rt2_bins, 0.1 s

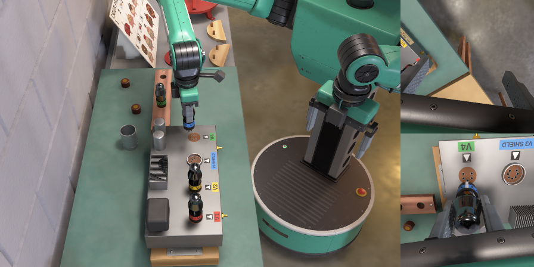R 589 -216 215, -1 0 -100, 63 78 0, 38. L 590 220 422, 0 0 -100, 0 100 0, 110. Base. Camera 1235 416 1094, -51 -46 -73, -67 74 -1

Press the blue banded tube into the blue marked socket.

0 138 143 127 128 128 130 255 128 128 128 128 128 128 0 128 128 128
